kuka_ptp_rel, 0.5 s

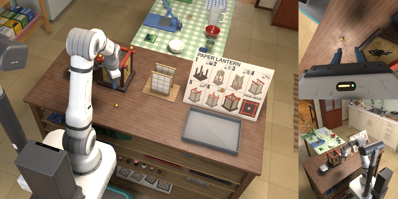R joints -5 16 122 0 41 50, 483 35 157, 1 0 -100, 71 70 0, 40. Torso joints 490. Base. Camera -476 -407 1282, 63 16 -76, 31 -95 6

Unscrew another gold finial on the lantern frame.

PTP_REL {A1 -5.53, A2 -1.43, A3 -17.22, A4 0.05, A5 18.78, A6 61.60}
